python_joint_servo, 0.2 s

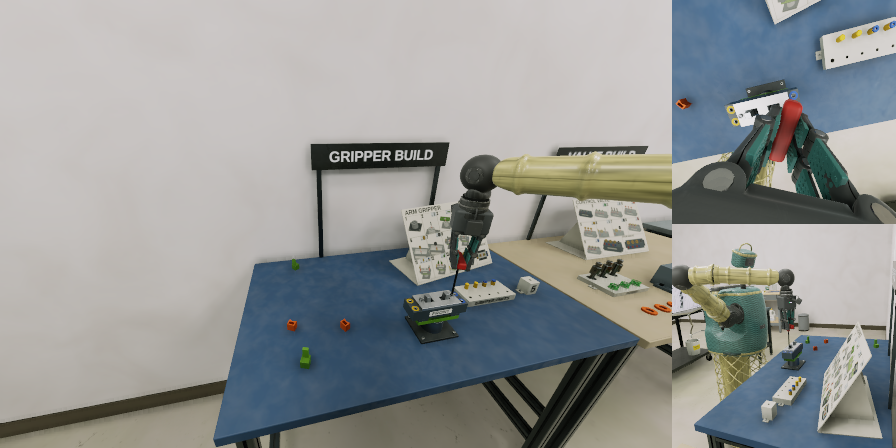R joints 151 53 39 108 -58 -84 -123, 653 -356 234, -1 0 -100, -34 -94 0, 19. Torso joints 524. Base. Camera 142 -3 560, 92 -3 -39, -3 -100 0
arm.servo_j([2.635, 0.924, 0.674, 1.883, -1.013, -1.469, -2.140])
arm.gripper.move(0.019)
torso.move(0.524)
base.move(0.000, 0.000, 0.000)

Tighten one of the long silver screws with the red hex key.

arm.servo_j([2.634, 0.926, 0.673, 1.885, -1.016, -1.465, -2.141])
arm.gripper.move(0.000)
